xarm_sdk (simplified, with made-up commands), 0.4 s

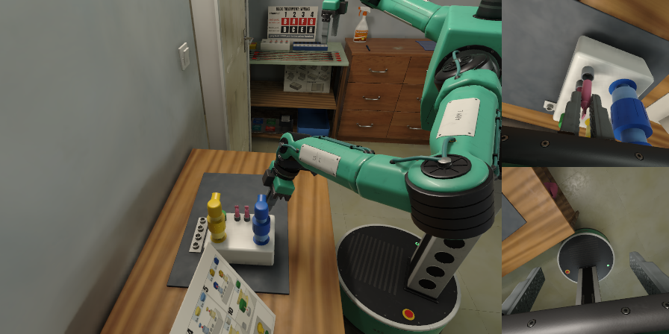R 495 -80 475, 0 0 -100, 0 -100 0, 110. L 455 502 152, 28 19 -94, -57 82 0, 12. Base. Camera 197 1049 764, 39 -68 -62, -88 -48 -2
right.set_servo_cartesian([494.6, -80.0, 475.2, 179.9, 0.1, 0.0])
right.set_gripper_position(850)
left.set_servo_cartesian([455.2, 501.8, 151.5, -179.9, 20.2, -145.5])
left.set_gripper_position(93)
base.move(0.0, 0.0, 0.0)

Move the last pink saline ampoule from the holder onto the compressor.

right.set_servo_cartesian([494.8, -79.8, 475.2, 179.9, 0.1, 0.0])
left.set_servo_cartesian([455.0, 501.5, 133.1, -179.4, 19.9, -145.6])
left.set_gripper_position(72)
base.move(0.1, 0.0, 0.0)
